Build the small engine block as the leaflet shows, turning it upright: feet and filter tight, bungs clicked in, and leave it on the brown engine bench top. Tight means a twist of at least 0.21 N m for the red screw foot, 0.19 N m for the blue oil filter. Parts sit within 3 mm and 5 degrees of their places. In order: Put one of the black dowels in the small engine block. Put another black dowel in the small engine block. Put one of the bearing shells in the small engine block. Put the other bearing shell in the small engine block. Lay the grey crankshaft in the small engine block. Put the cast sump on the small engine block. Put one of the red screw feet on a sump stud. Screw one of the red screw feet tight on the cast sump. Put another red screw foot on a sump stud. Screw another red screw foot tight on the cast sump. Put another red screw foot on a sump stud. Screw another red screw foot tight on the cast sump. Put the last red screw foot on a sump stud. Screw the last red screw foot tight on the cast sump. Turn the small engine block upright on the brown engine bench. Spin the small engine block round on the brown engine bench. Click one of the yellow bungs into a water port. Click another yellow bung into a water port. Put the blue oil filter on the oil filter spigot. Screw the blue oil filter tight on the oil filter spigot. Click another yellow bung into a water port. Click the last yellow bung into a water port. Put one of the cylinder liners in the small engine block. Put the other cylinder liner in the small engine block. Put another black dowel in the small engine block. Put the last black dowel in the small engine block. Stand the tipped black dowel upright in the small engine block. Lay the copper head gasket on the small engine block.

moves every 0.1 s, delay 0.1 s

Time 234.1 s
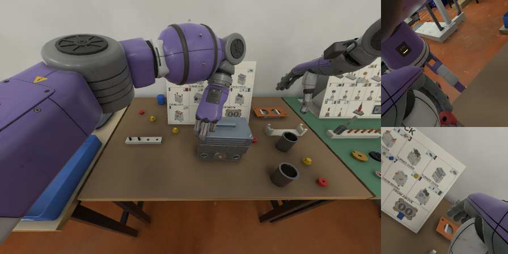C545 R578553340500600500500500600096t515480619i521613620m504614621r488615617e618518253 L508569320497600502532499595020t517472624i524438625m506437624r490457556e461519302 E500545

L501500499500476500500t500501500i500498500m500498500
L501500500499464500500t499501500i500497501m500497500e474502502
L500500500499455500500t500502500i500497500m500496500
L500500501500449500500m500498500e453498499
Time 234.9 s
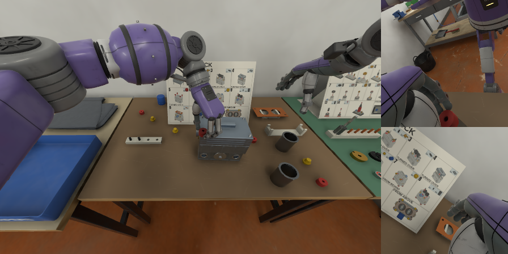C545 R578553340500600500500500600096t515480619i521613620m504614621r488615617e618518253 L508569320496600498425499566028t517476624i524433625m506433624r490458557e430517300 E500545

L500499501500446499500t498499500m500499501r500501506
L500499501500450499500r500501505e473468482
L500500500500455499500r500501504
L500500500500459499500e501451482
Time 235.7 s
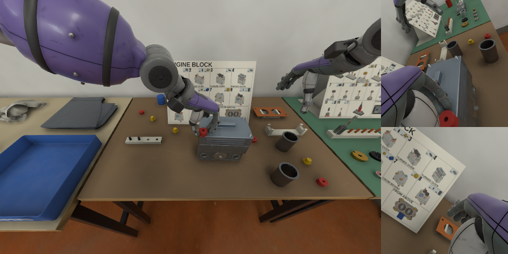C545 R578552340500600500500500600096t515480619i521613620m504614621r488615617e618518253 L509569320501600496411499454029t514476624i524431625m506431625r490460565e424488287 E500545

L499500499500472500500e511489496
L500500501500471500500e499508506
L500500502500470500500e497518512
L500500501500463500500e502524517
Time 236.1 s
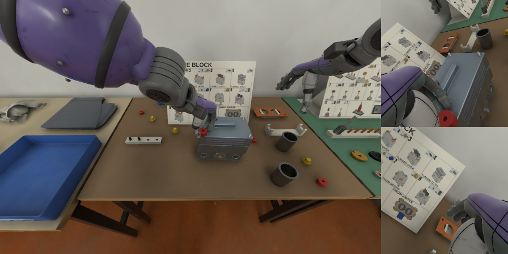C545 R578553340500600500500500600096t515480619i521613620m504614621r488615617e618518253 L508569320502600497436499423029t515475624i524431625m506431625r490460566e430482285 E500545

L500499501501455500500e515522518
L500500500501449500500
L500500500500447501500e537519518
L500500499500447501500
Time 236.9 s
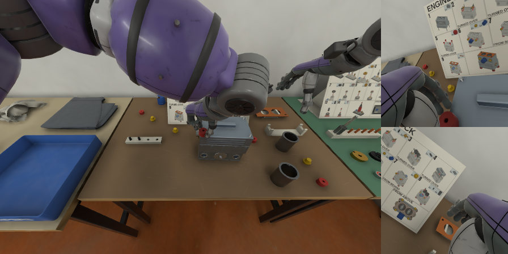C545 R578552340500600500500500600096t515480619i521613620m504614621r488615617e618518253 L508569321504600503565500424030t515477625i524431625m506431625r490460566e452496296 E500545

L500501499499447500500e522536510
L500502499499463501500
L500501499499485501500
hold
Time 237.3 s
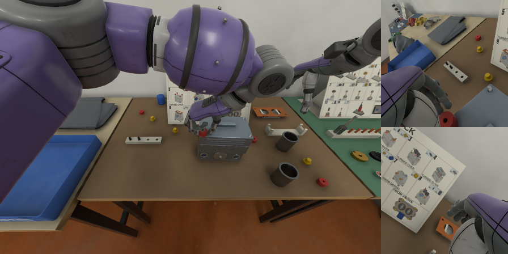C545 R578552340500600500500500600096t515480619i521613620m504614621r488615617e618518253 L508569320501600504599500485029t515476625i524431625m506431625r490460566e462506299 E500545

hold
L500501500500500500500
Lt499500500
hold
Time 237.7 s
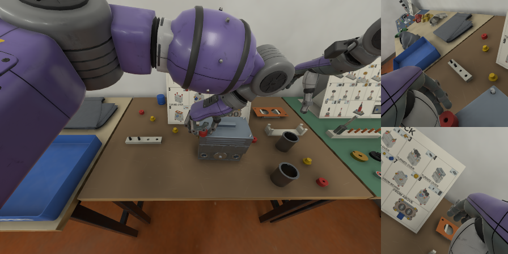C545 R578552340500600500500500600096t515480619i521613620m504614621r488615617e618518253 L507569320501600503599500486029t516476625i524431625m506431625r490460566e462506299 E500545

hold
L500500500500503500500t500496500i500502500m500503500
L500500500500507500500t500494500i500504500m500505500
L500500500500517500500t500499500m500505500e490502502
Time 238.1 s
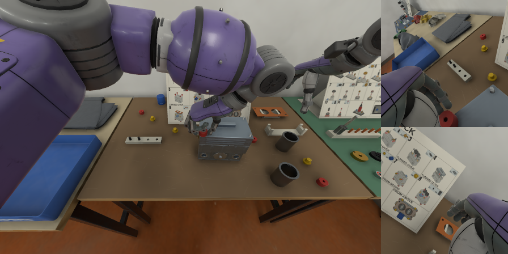C545 R578552340500600500500500600096t515480619i521613620m504614621r488615617e618518253 L508569320501600503598500481026t515475625i524433625m506434625r490460566e462506299 E500545

L500500501500527500500i500504501m500504500e487494500
L500501501500539499500t500494499i499500500m500501499e483478495
L500500501500548499500t500484496i499504499m500504498r500500498
L500499500500552500500t501475492i498508497m500508496r500500497
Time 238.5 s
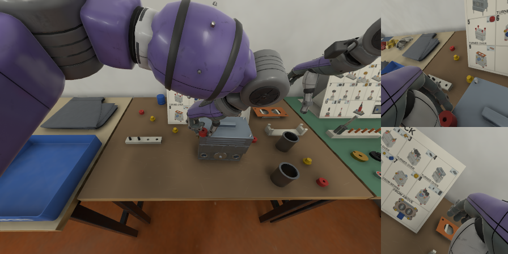C545 R578552340500600500500500600096t515480619i521613620m504614621r488615617e618518253 L508569320503600503581500441023t516474625i524436626m506437625r490460566e457502299 E500545

L500500501500552500500t501475492i499509497m500510496
L500499502500552499500i499510497m500511496r500500497
L500499502500552499500t500478493i499509497r500500497
L500499502500552499500m500510496e450505491
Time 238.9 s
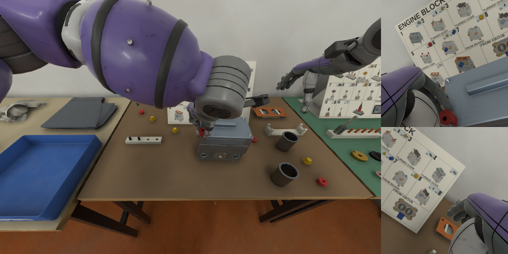C545 R578552340500600500500500600096t515480619i521613620m504614621r488615617e618518253 L508569320503600499508499400019t517471624i524437625m506437625r490460562e436501297 E500545

L501499501500553499500t500480494i499507498m500509497r500500497
L501499501500551499500t500481494i499506498m500508497
L501499501500549499500t500482495r500499497e467513491
L501499501500545499500t499483495i499505498m500507497
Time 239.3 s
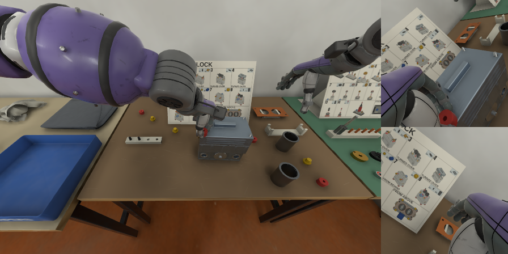C545 R578552340500600500500500600096t515480619i521613620m504614621r488615617e618518253 L508569320502600497437499422019t516471624i524437625m506437625r490459559e419505293 E500545

L501499501500543499500t499484495r500499498
L501499501500541499500r500499498
L502499501500540499500r500499499e497531506
L502499501499540499500t499483495r500499499
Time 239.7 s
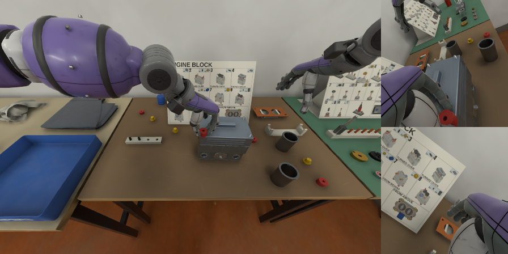C545 R578552340500600500500500600096t515480619i521613620m504614621r488615617e618518253 L508570320500600497406499465020t516472625i524437625m506437625r490458556e415510293 E500545

L501500500499545500500t499482495m500507497
L501500500499549500500t499481494r500499500
L501500499499552500500i499506498m500508497
L501499499499553500500i499507498e543511514
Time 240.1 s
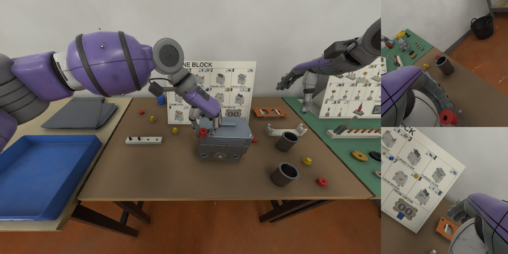C545 R578552340500600500500500600096t515480619i521613620m504614621r488615617e618518253 L508570320498600497408499540019t517471624i524436625m506437625r490457556e424525299 E500545

L501499499499553500500
L501500498499552500500
L501500498500553501500e553497506
L501499498500553501500e553490503
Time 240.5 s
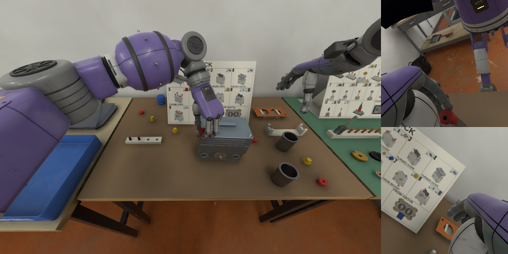C545 R578552340500600500500500600096t515480619i521613620m504614621r488615617e618518253 L508570320498600499453500588019t517471624i524437625m506437625r490457556e439527302 E500545

L500499498500553501500e548481499
L500499498500552501500e542479496
L500499498500537502500
L500499499500517502500
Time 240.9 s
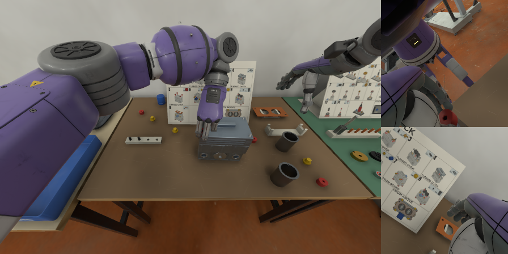C545 R578552340500600500500500600096t515480619i521613620m504614621r488615617e618518253 L508570320498600501526499597019t517471624i524437625m506437625r490457556e458521302 E500545

Lt498483495
Li498506499
Lt497488497i499504499m500506498
Lt498489497m500505498
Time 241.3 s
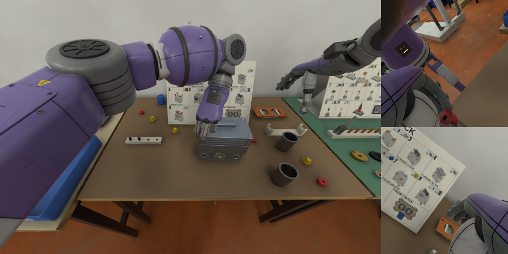C545 R578553340500600500500500600096t515480619i521613620m504614621r488615617e618518253 L508570320497600502533499594020t517471624i524436625m506437625r490457556e462520302 E500545

L500499499500497500500t499495499i500502499m500502499e498497500
L500499499500494500500t501500500i500500499m500500499e498497501
L500499499500486500500t501501500i500499500m500499500
L500500499500475500500t501501500i500498500m500498500
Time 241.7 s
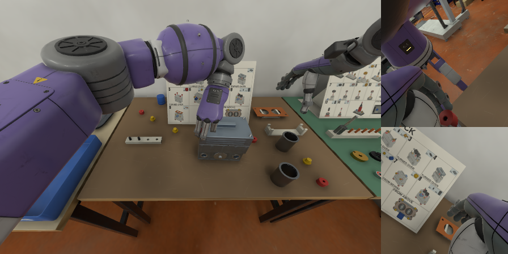C545 R578552340500600500500500600096t515480619i521613620m504614621r488615617e618518253 L508569320496600502527499596022t517474625i524436624m507436625r490457556e461519302 E500545

L500500500500462500500t500501499i500497500m500497500e472502503
L500500500500452500500t501501499i500497500m500497500
L500500501499446500500i500499500e452497499
L500500501499445499500
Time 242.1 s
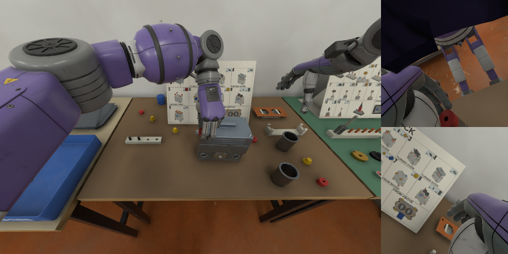C545 R578552340500600500500500600096t515480619i521613620m504614621r488615617e618518253 L508569319496600499460499592028t517476624i524433625m507433625r490457556e445519303 E500545

L500500501500444499500m500498500r500501501e445493491
L500500501500445499500t499500500i500499500r500502504
Re500500500 L500499501500444499500e454480483
L500499501500445499500r500501505
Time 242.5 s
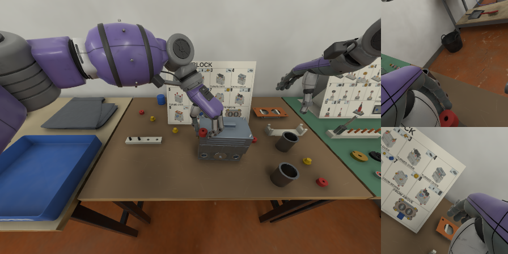C545 R578553340500600500500500600096t515480619i521613620m504614621r488615617e618518253 L509570320497600497410499543029t517476624i524433625m507431625r490458558e429517300 E500545

L500499500500450499500i500499500r500501505e476463481
L500500500500457499500t499500500
L500500500501462499500t499499500e507448482
L500499500501467499500r500500501e523442481
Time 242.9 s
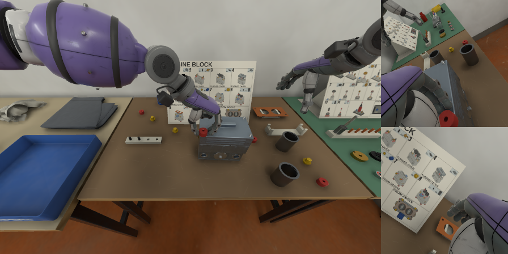C545 R578552340500600500500500600096t515480619i521613620m504614621r488615617e618518253 L509570320500600496405499469030t515476624i524432625m507431625r490460564e420496290 E500545

L500499500500472500500r500500501
L499500500500475500500e538452480
L499500500500476500500t501499500e530468484
L499500499499473500500e511492496
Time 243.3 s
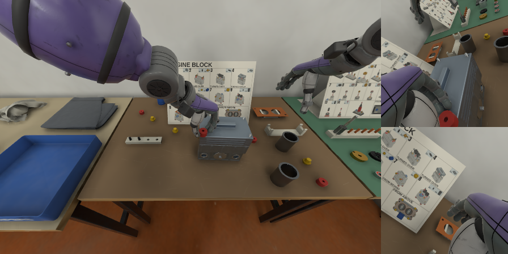C545 R578553340500600500500500600096t515480619i521613620m504614621r488615617e618518253 L508570320502600497423500436029t514476624i524432625m507431625r490460565e433477283 E500545

L500500500499464500500e495515511
L500499502501455500500e496526520
L500499502501449500500i500499500r500500501e508532524
L500500501501445500500i500499501e520534526
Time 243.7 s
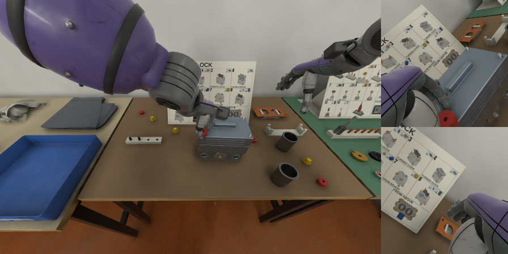C545 R578552340500600500500500600096t515480619i521613620m504614621r488615617e618518253 L508569320504600499475500403029t515476624i524432625m507431625r490460565e434486289 E500545

L499500500500445500500e531531523
L499500499500445501500
L499501499499445501500t500499500
L500501498499445501500
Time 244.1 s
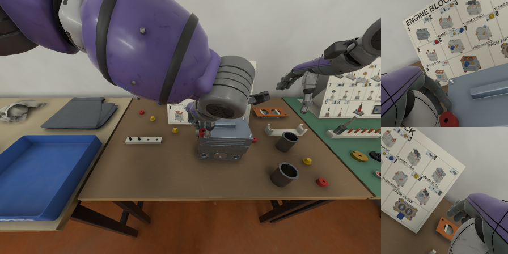C545 R578552340500600500500500600096t515480619i521613620m504614621r488615617e618518253 L508569321504600502544500410030t515476624i524431626m507431625r490460566e444494295 E500545

L500501498499445501500
L501501499500446501500t501498500e530529508
L501501499500453501500e520534509
L500502498499462501500e516518503
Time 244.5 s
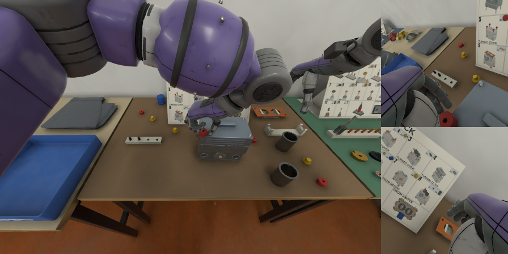C545 R578552340500600500501500600096t515480619i521613620m504614621r488615617e618518253 L508569320501600504597500475029t515475624i524431626m507431625r490460566e461505299 E500545

L499501497499467500500t500501500e524480489
L500500499500476500500e523468483
L500498501500490500500t500499500
Lt500499500
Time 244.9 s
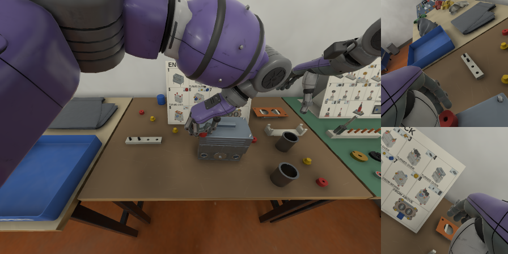C545 R578552340500600500500500600096t515480619i521613620m504614621r488615617e618518253 L507569320499600504600500508030t515476624i524431626m507431625r490460566e469498295 E500545

hold
hold
hold
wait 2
L500500499500503500500t500495500i500505500m500503500
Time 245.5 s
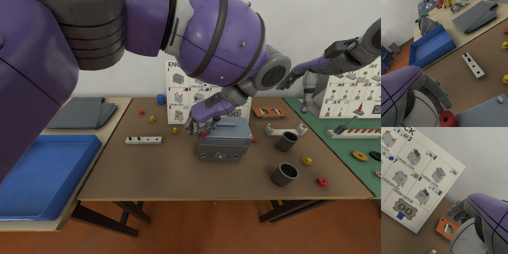C545 R578552340500600500500500600096t515480619i521613620m504614621r488615617e618518253 L507569320500600503600500508030t515476625i524431626m507431625r490460566e469498295 E500545

L501500498500507500500i500506500m500504500e496500501
L501500499500516500500t500499500i500506500m500504501e488508506
L500500500500527500500i499506499m500504500e480514510
L499501500500539500500i499502500m500505500e471519512
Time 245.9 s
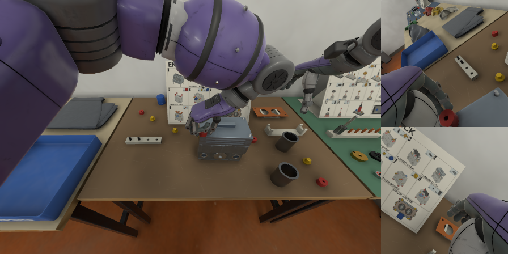C545 R578553340500600500500500600096t515480619i521613620m504614621r488615617e618518253 L508569320500600503599500485024t515475625i524436626m507435626r490460566e464501297 E500545

L500500501500547499500t500491498i499505499m500503499
L501500501500551499500t502476493i498511496m499508496r500500498
L501500501500552500500t504465486i497518493m499513493r500500497
L501500501500551500500t505465485i497520492m499515492
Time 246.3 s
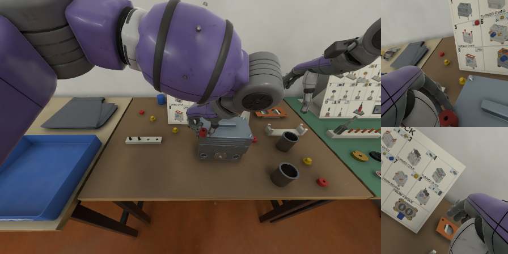C545 R578552340500600500500500600096t515480619i521613620m504614621r488615617e618518253 L508569320503600502570500429019t515471624i524436626m506438625r490460565e454502299 E500545

L501499501500550499500m500516492r500500497e457497496
L501499501500550499500t505467486r500500497
L502500501500552500500t505469487i497519493m500515493e452504492
L503500500500553500500t505470489i497517494m499514494r500500497
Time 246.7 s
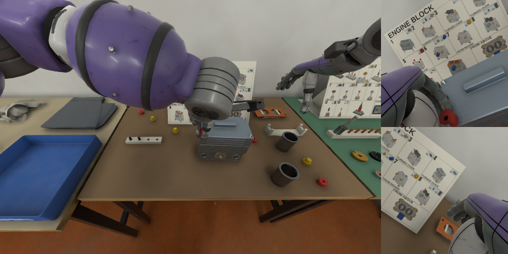C545 R578552340500600500500500600096t515480619i521613620m504614621r488615617e618518253 L508570320503600499492500400018t513471624i524438625m507438625r490460561e431502297 E500545

L503500499499551499500t506473490i498515495m498513494e458509489
L502500499499548499500t506475491i498514495m499512494r500499497
L502500499500547499500t507478493i498513496m499510496
L502500499500544499500t506479493i498512496r500499498
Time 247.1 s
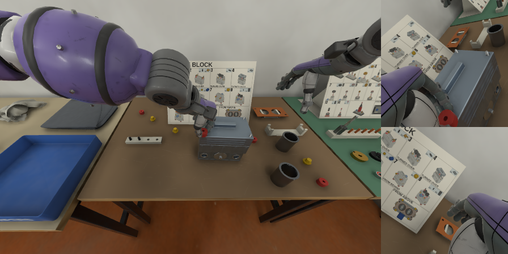C545 R578552340500600500500500600096t515480619i521613620m504614621r488615617e618518253 L508570320502600497429499430018t513471624i524438626m506438625r490459557e417506293 E500545

L502500499500542499500r500499499
L503500498500540500500m500509496r500499499e497527505
L503500498500543500500r500499499e504545510
L502500497499544500500t504476492i498513495
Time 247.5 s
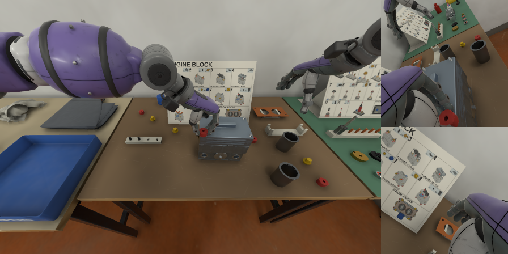C545 R578552340500600500500500600096t515480619i521613620m504614621r488615617e618518253 L509569320500600497401499484019t515472624i524438626m506439625r490458556e415518294 E500545

L502500497499530499500
L502500497499512500500
Lt502474491i497513495m500508496
hold
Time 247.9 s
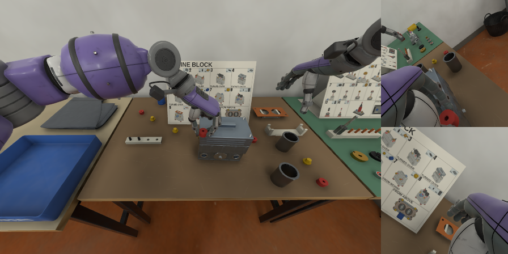C545 R578552340500600500500500600096t515480619i521613620m504614621r488615617e618518253 L509570320500600497401500510018t517472624i524438625m505440624r490457556e418524296 E500545

Lt501473491
L501499497499505500500i497514495
L502500497499522501500t501473490m500509496
L502500498500534501500
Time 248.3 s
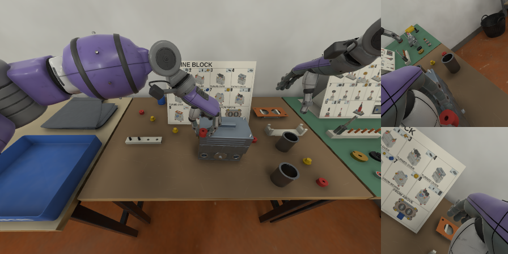C545 R578552340500600500500500600096t515480619i521613620m504614621r488615617e618518253 L509570320499600497403500523018t517472624i523437625m505439624r490457556e421526297 E500545

L502499498499525500500
L502499498499510500500
Lt498474491m501508496
hold
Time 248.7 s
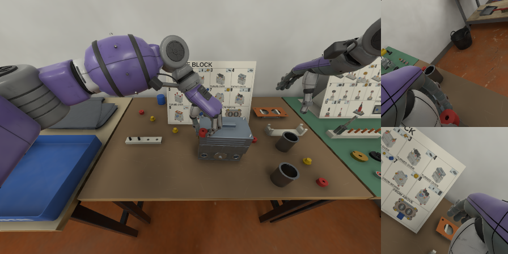C545 R578552340500600500500500600096t515480619i521613620m504614621r488615617e618518253 L509570320499600497410500544018t519472624i523437625m505440624r490457556e425528299 E500545

hold
L502500497500520501500t496474491m500507497e518499505
L502500497500536501500
L502499497499528501500t495475491
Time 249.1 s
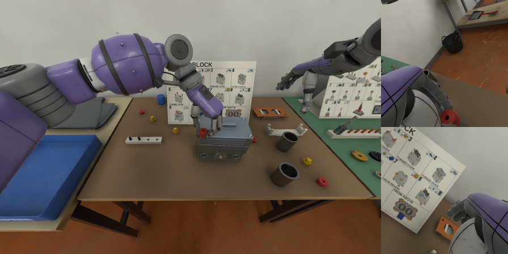C545 R578552340500600500500500600096t515480619i521613620m504614621r488615617e618518253 L509570320498600498424500565018t519472624i523437625m505440624r490457556e432528301 E500545

hold
hold
Lt493476491i499514495m501506497
hold
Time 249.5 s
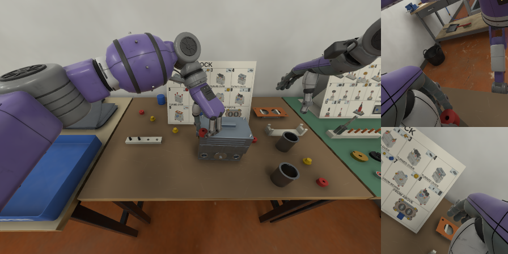C545 R578552340500600500500500600096t515480619i521613620m504614621r488615617e618518253 L509569320498600498430500571018t519472624i523437625m505441624r490457556e435528302 E500545

L501500498500505501500t492475491
L501500497500521501500
L501500497500535501500e536496505
L501499497499527501500t491476491i498513496
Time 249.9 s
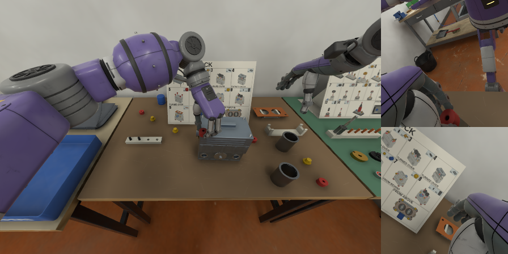C545 R578552340500600500500500600096t515480619i521613620m504614621r488615617e618518253 L509570320498600499450500587018t519472624i524437625m506440624r490457556e442528303 E500545

L501499497499512501500
hold
Lt488475490m501505497
hold
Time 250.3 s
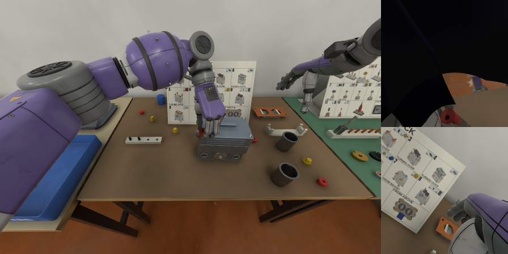C545 R578552340500600500500500600096t515480619i521613620m504614621r488615617e618518253 L509569320498600499458500591018t520472624i525437626m505441624r490457556e445527303 E500545

Lt495484495i498509497m501503498
Lt498496499i499502499m500501499
L501498497t500501500i500499500m500499500
Lt499501500i500499500
L500498498t499501500i500498500m500498500
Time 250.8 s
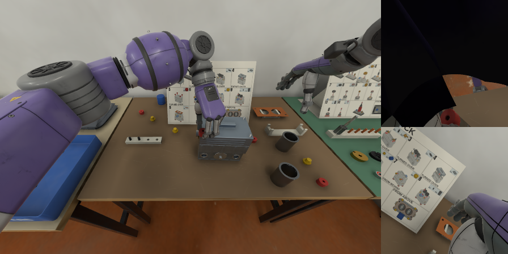C545 R578552340500600500500500600096t515480619i521613620m504614621r488615617e618518253 L509569320498600499459500591020t521474625i524436626m506440624r490457556e445527303 E500545

L500498499t499501500i500497500m500497500
L500497500t497505500i500492500m500491501r500501502
L500497500t495507499i500492500m500489501r500501505
L500494500t495506499r500501505
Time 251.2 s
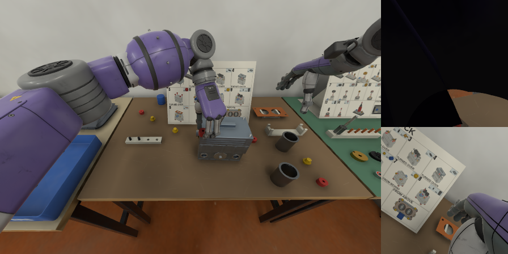C545 R578552340500600500500500600096t515480619i521613620m504614621r488615617e618518253 L509569319497600498460500591028t520477625i524433626m506436624r490457556e445527303 E500545

L500487500t497501500r500501505
L500483500r500501505
L500486500t499498500r500501505
L500491500
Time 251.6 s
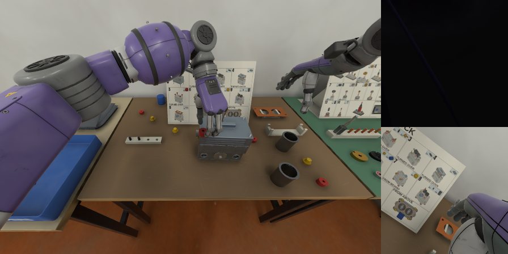C545 R578552340500600500500500600096t515480619i521613620m504614621r488615617e618518253 L509564319497600499460500591039t516481624i524427626m506427625r490459562e446525303 E500545

L500496500
Lt500499500i499500500m501499500
hold
hold
hold
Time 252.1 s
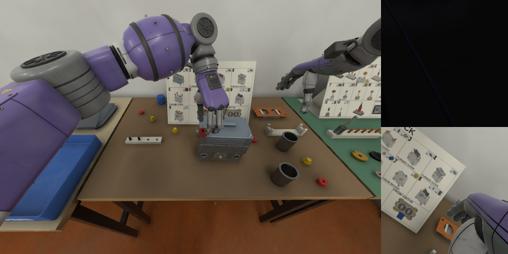C545 R578552340500600500500500600096t515480619i521613620m504614621r488615617e618518253 L509561319497600498460500591038t515479624i523427626m507426625r490460566e446524303 E500545

Rt500501500i501499501m500499500r500496501
Rt500504502i502496503m501497502r499474502
Rt500506504i502494504m502495503r501438486
Rt500508504i502493503m502494504r502434459
Rt500505502r502455452
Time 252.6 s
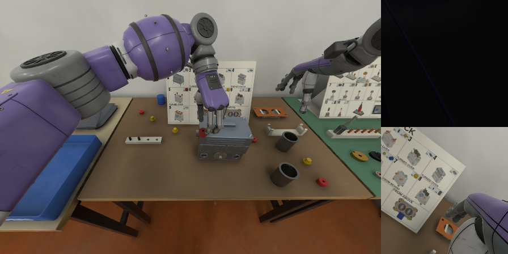C545 R578552340500600500500500600096t515484621i523609623m505610623r488569614e618518253 L509561319497600498460500591038t515479624i523427626m507426625r490460566e446524303 E500545

Rr502485463
hold
Rr501499494
Rr500500497
